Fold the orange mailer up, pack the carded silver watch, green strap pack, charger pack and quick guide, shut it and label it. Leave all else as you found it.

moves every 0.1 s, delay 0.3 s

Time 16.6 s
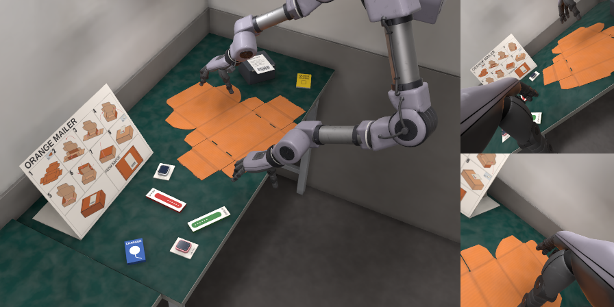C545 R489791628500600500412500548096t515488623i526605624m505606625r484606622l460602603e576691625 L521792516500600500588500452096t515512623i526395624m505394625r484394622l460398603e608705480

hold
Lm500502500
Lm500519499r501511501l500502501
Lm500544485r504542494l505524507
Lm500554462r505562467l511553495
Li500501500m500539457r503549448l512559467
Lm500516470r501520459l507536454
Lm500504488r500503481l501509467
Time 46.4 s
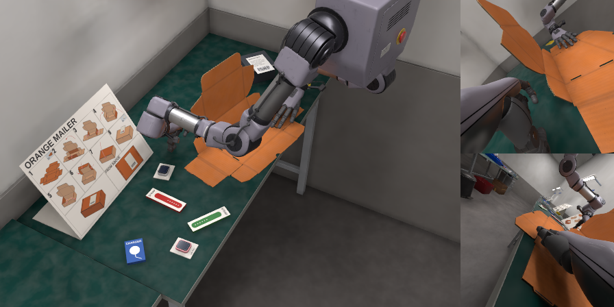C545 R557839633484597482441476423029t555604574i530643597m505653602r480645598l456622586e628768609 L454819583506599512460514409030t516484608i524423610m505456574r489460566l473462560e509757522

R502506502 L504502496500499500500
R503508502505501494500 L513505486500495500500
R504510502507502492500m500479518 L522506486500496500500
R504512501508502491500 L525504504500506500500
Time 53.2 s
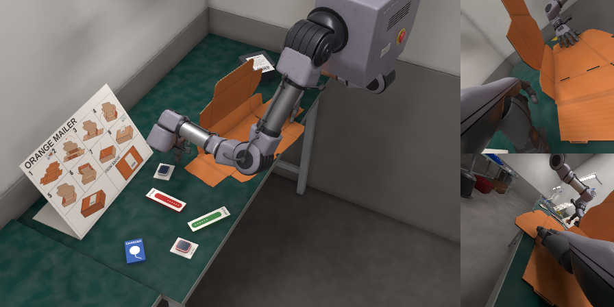C545 R557839633485597482441477423030t555604574i530643597m505654600r480645598l456622586e627768609 L460819571504599513471514405029t515484608i524423610m505456574r489460566l473462560e516757504

hold
Ri499492509
L501501501
Ri499491510
Ri498490510
hold
R504513502 L501500499500499500500
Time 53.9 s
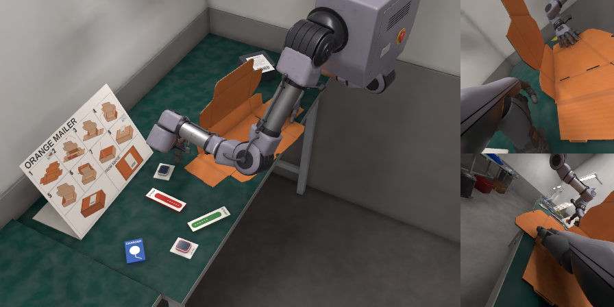C545 R557839633485597483441477423030t555604574i530643597m505655600r480645597l456622586e627768609 L460819572504599513471514405029t515484608i524423610m505456574r489460566l473462560e516757504

R501500503509502490500m500472523 L509500490500493500500
R496485504 L521500480500487500500
R481485509509503491500i499492508 L530500473500483500500
R465495516508504492500i500500501m500480514r500503498 L532499476501482500500
R466506515i501507493r499505495 L536500481501484500500
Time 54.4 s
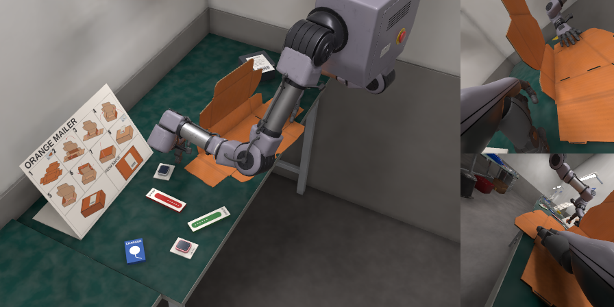C545 R557837633487598484441480422026t555604574i530639601m505650605r480641601l456622586e626768606 L462819569503599513478514403029t515484608i524423610m505456574r489460566l473462560e521756496

R482515508505503495500m500486509 L543501486500487499500
R497522503i501506494r500500499 L551504495500491498500
R500525501i500503496r500499500 L551505504500496498500
R498522499m500482515r500503496 L549504509499499498500
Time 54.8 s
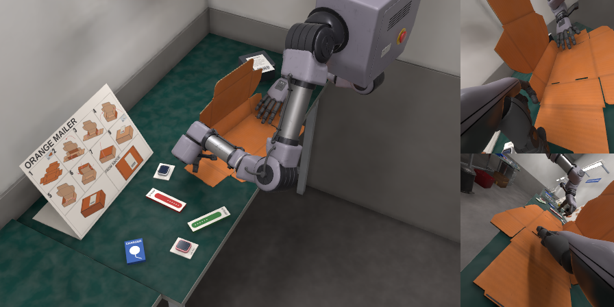C545 R546834638491599489439485422023t555604574i530639602m505645610r480643600l456622586e615767609 L477819559500599514501514401029t515484608i524423610m505456574r489460566l473462560e536749478

R498518498r500502497 L548504509499500497500
Rm500480518r500502497 L548504509499500497500
Rm500480519r500501498 L547504509499501498500
Ri499496504 L549505510499501497500
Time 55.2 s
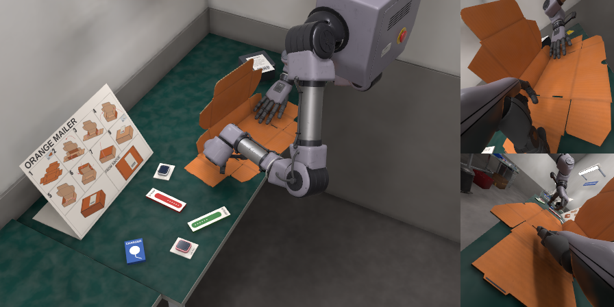C545 R547838639487598486440481422029t555604574i530643597m505653601r480644599l456622586e616768612 L499820562502599513508513401029t515484608i524423610m505456574r489460566l473462560e558752481

Ri500498501r500499499 L549505510499500497500
Ri499496504r500497502 L546504509499500497500
Ri500498501m500476521r500499499 L544503508
Ri499495504m500476522r500496502 L530503505499500498500
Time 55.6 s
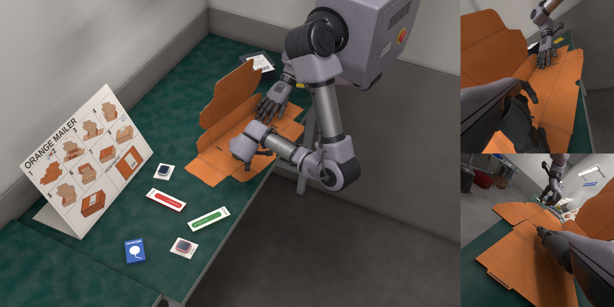C545 R547838639487598486440481422031t555604574i530645595m505656599r480646596l456622586e616768613 L520823566506599512508511401029t515484608i524423610m505456574r489460566l473462560e581753492

Ri500497500r500500498 L515502502
Rr500499498 L503500500
Ri500498500m500474523r500502496
Ri500498502
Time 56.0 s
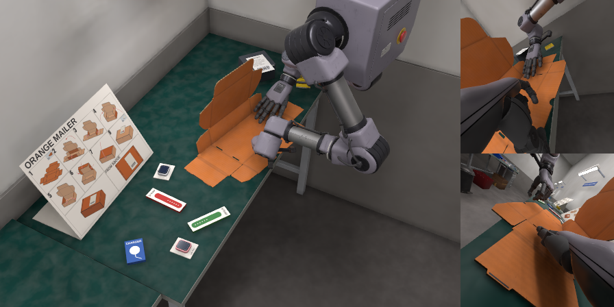C545 R547838639487598486440481423032t555604574i531645595m505656599r480646596l456622586e616768612 L536824569509599511508510401029t515484608i524423610m505456574r489460566l473462560e596750502

Rm500472524r500498502
Ri500498503r500498504
Ri500498504m500471525r500498504
Rr500499503 L497500497
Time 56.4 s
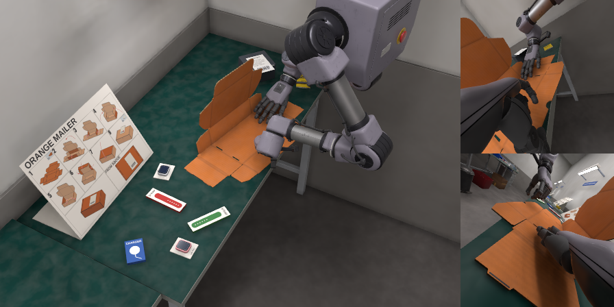C545 R547839639487598486439481423031t555604574i530644593m505657598r480647592l456622586e616768612 L537824570509599511508510401029t515484608i524423610m505456574r489460566l473462560e596749503

Ri500497504m500470525r500499503 L496500496
Rr500498503 L496499495
Ri500497504m500469525r500497503
Ri499497505r500497503
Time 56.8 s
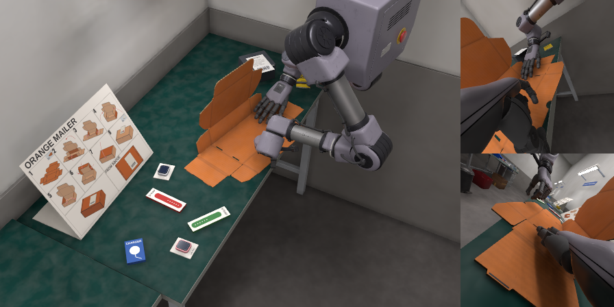C545 R547838639487598486440481423031t555604574i530644594m505656598r480646595l456622586e616768612 L537824569509599511508510401029t515484608i524423610m505456574r489460566l473462560e596750502

Rm500469525 L498500499
Ri499496505r500497504
Ri499496505 L497503497
L493512495
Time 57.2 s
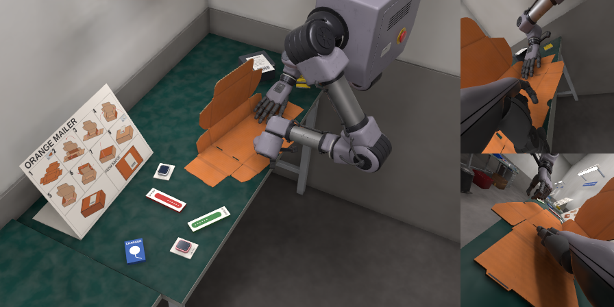C545 R547838639487598486440481422031t555604574i530644595m505656599r480646596l456622586e616768612 L536824569509599511508510401029t515484608i524423610m505456574r489460566l473462560e595750501

Ri499495506 L490518495500501500500
L492515497
L496508498
L499503498
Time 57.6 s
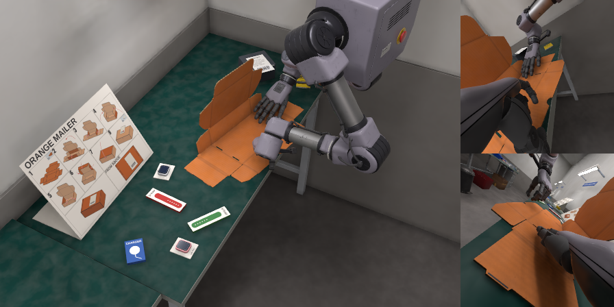C545 R547838639487598486440481422031t555604574i530644596m505655599r480646596l456622586e616768613 L535827568510599511508510401029t515484608i524423610m505456574r489460566l473462560e591751499

L498502499
Ri499494506 L496502502
Ri499494507 L494502504
R498513496508503491500r500496504 L492502505
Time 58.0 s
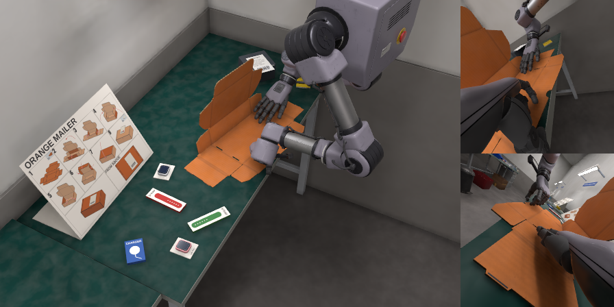C545 R547838639487598486440481422031t555604574i530644596m505655599r480646596l456622586e616768613 L534830568510599511508510401029t516484608i524423610m505456574r489460566l473462560e590752499

L492502505
Ri499494506r501496505
Ri499493507 Lt496500501
Ri499494507r501495505
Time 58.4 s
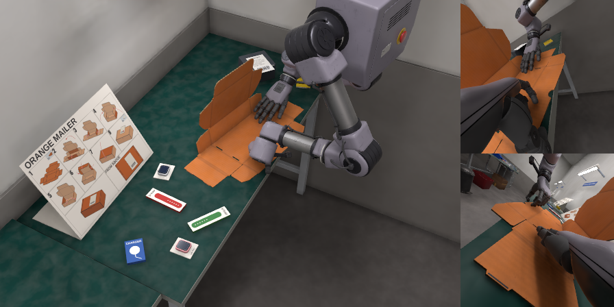C545 R547838639487598486440481422031t555604574i530644596m505655599r480646596l456622586e616768613 L532830569510599510508509401029t517484608i524423610m505456574r489460566l473462560e589754501

Ri499493507 L498501501t495499501
Ri499493508 L498500500
L497499500t495499501
Rr501495505 L497499500t495498500
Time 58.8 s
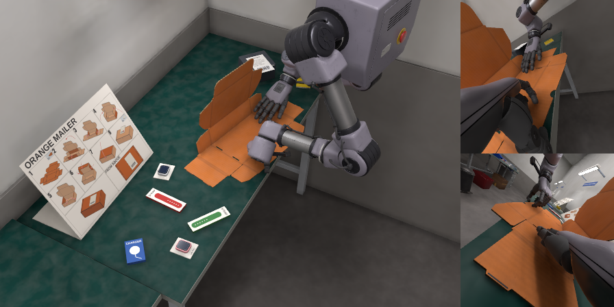C545 R547838639487598486440481422031t555604574i530644596m505655599r480645597l456622586e616768613 L531830570510599510508509401030t518485608i524423610m505456574r489460566l473462560e589754502

Rr501495506 L497498500t495498500
L497496499
Ri499492508 L496495499500500500500
L497494500t497497499
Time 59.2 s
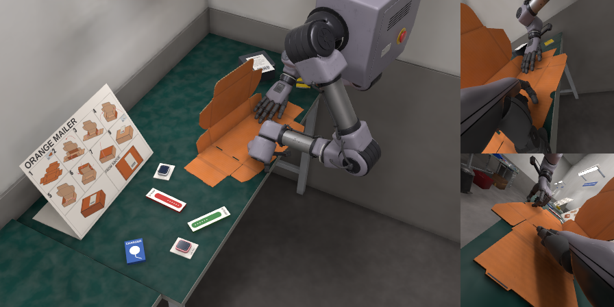C545 R547838639487598486440481422031t555604574i530644596m505655600r480645597l456622586e616768613 L532830570510599510508509401030t515485609i524423610m505456574r489460566l473462560e589753501

Ri499493507 L497493501
Ri499493507 L497492501499501499500t498497498
L496492501t499497498
L495491501499500499500t500498499
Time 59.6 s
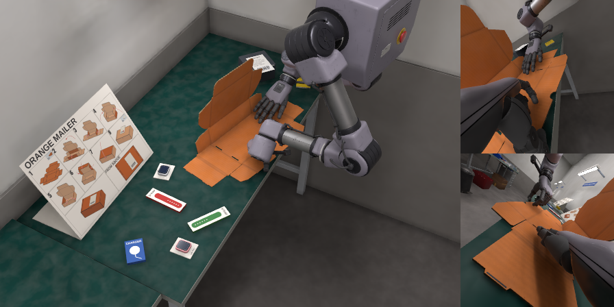C545 R547838639487598486440481422030t555604574i530643597m505655600r480645597l456622586e616768612 L532828570510599510508509401031t513485609i524423610m505456574r489460566l473462560e589753501

L496490500499499499500t503501500
L496490501499499499500
Ri499492508 L496491501500499499500
L497495500
